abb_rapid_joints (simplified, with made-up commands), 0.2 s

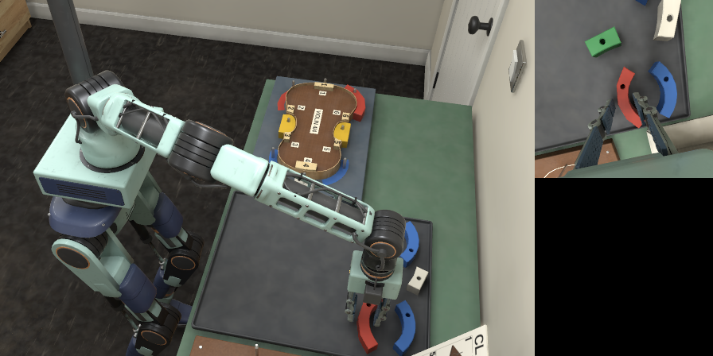R joints 37 70 41 52 -42 70 -93, 656 -231 45, 0 0 -100, 100 0 0, 41. Torso joints 407. Base. Camera 578 -859 1150, -14 65 -75, 98 20 0
MoveAbsJ [37.0,69.8,41.5,52.4,-41.7,69.6,-92.7], v10, fine, tool0;
g_MoveTo 41.4;
Set_torso [407.5];
Set_base [0.0,0.0,0.0];

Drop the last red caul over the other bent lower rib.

MoveAbsJ [37.0,69.9,41.5,52.4,-41.7,69.7,-92.8], v10, fine, tool0;
g_MoveTo 13.4;
Set_base [-0.2,0.0,0.0];
